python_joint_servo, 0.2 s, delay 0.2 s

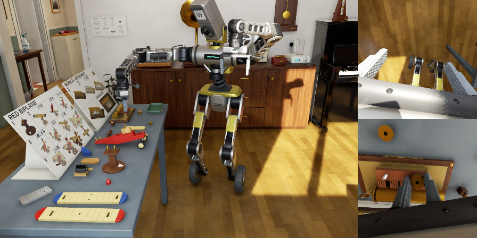R joints 96 54 -108 67 -82 79 -113, 525 -411 59, 1 0 -100, 81 58 0, 24. L joints 128 30 -115 68 -59 99 -147, 512 214 305, 0 0 -100, 0 -100 0, 110. Torso joints 309. Base. Camera 1874 476 612, -86 -35 -37, -37 93 -3
right.servo_j([1.678, 0.934, -1.882, 1.168, -1.427, 1.385, -1.979])
right.gripper.move(0.024)
left.servo_j([2.234, 0.523, -2.005, 1.187, -1.024, 1.721, -2.561])
left.gripper.move(0.110)
torso.move(0.309)
base.move(0.000, 0.000, 0.000)

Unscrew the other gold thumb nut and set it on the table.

right.servo_j([1.672, 0.932, -1.876, 1.172, -1.434, 1.387, -2.805])
right.gripper.move(0.039)
left.servo_j([2.232, 0.526, -2.006, 1.194, -1.025, 1.716, -2.559])
torso.move(0.311)
